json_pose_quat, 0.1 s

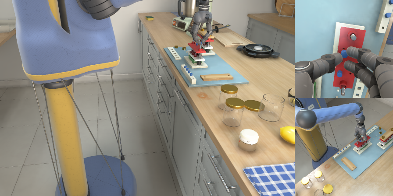R 718 -51 1085, 0 0 -100, -98 20 0, 4, tips 0 -14 176, 15 14 178, -15 11 177. Base. Camera -206 -1273 1518, 37 79 -48, 91 -42 0
{"arm": {"position": [0.718, -0.051, 1.085], "rotation": [0.000, -0.633, 0.774, -0.003], "gripper": 0.004, "thumb": [0.000, -0.014, 0.176], "index": [0.015, 0.014, 0.178], "middle": [-0.015, 0.011, 0.177]}, "base": [0.000, 0.000, 0.000]}

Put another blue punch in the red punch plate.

{"arm": {"position": [0.718, -0.051, 1.078], "gripper": 0.000, "thumb": [0.000, -0.011, 0.175], "index": [0.015, 0.010, 0.176], "middle": [-0.015, 0.012, 0.177]}}
